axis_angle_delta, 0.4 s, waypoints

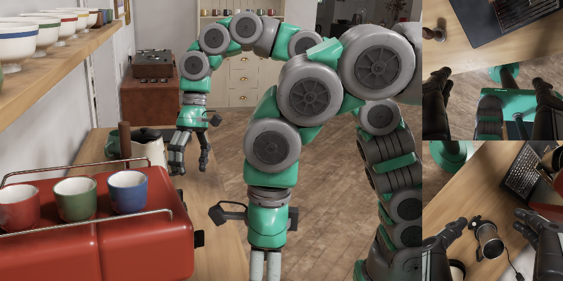R 599 -151 267, 2 32 -95, 46 84 30, 74, tips 0 -51 146, 12 41 147, -12 41 147. L 414 214 251, 0 0 -100, 0 -100 0, 126, tips 0 75 145, 12 -74 147, -12 -74 147. Camera 424 697 666, 13 -92 -36, -99 -14 0

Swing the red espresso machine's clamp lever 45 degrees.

right position: 2.1 2.9 1.7; rotation: 0.58 0.28 -0.76 17.6; gripper: 5.5; thumb: 0.0 1.4 0.0; index: 0.0 -0.6 0.0; middle: 0.0 -0.6 0.0
left position: 0.0 0.0 0.0
